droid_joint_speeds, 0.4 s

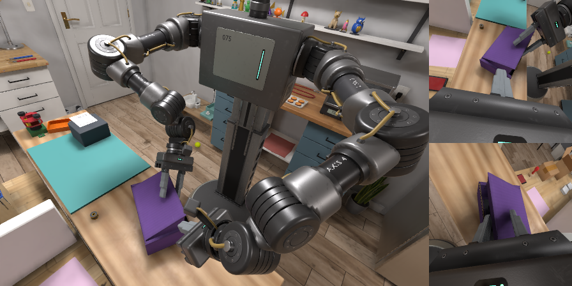R joints 86 8 -115 109 -43 -55 -76, 537 27 982, 64 34 -68, 76 -42 50, 40. L joints 91 30 -111 67 -40 48 -136, 623 153 1046, -13 -72 -68, -99 17 0, 0. Torso joints 843. Base. Camera 816 311 1510, -68 -37 -63, -54 83 9

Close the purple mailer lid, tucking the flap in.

[0.00, 0.17, 0.16, -0.05, 0.11, 0.54, 0.02, 0.43, 0.00, 0.00, 0.00, 0.00, 0.00, 0.00, 0.00, 1.00, 0.000, 0.000, 0.000, 0.000]
